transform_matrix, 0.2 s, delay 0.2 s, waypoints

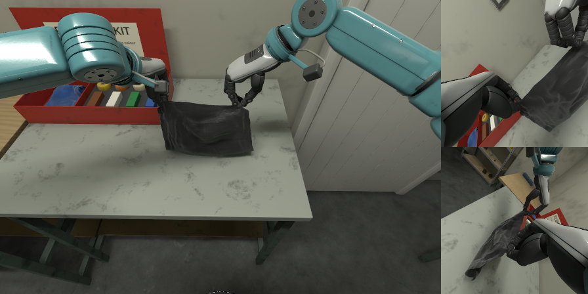R 545 -51 1019, 9 0 -100, 10 99 1, 0, tips 16 43 123, 22 55 125, 5 52 123. L 548 141 1021, 10 0 -100, -98 15 -10, 0, tips 15 -44 122, 21 -55 125, 5 -51 123. Base. Head 0 52. Camera 145 0 1353, 62 0 -78, 0 -100 0
right matrix: -0.990 0.102 0.095 0.545 0.102 0.995 -0.003 -0.051 -0.095 0.006 -0.996 1.019; gripper: 0.000; thumb: 0.016 0.043 0.123; index: 0.022 0.055 0.125; middle: 0.005 0.052 0.123
left matrix: -0.152 -0.983 0.099 0.548 -0.988 0.153 0.000 0.141 -0.015 -0.098 -0.995 1.021; gripper: 0.000; thumb: 0.015 -0.044 0.122; index: 0.021 -0.055 0.125; middle: 0.005 -0.051 0.123
base: 0.000 0.000 0.000
head: -0.001 0.902

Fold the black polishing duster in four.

right matrix: -0.991 0.102 0.088 0.520 0.102 0.995 -0.003 -0.051 -0.088 0.006 -0.996 0.996; thumb: 0.017 0.054 0.118; index: 0.021 0.045 0.121; middle: 0.004 0.050 0.122
left matrix: -0.152 -0.984 0.091 0.523 -0.988 0.152 0.000 0.141 -0.014 -0.090 -0.996 0.996; gripper: 0.001; thumb: 0.017 -0.056 0.117; index: 0.020 -0.045 0.121; middle: 0.005 -0.049 0.122
